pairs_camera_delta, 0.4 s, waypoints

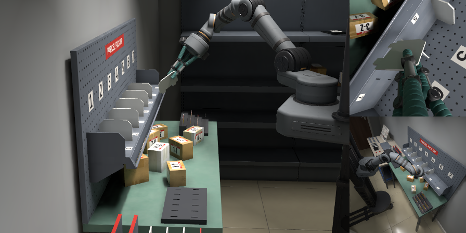R -13 -180 2024, -64 77 -4, 2 -3 -100, 7. Camera 706, -1 -96 -29

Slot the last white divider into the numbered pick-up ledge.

position x=-65 y=-20 z=+91 rotation rx=-21.4 ry=+26.0 rz=+22.6 grip=-7
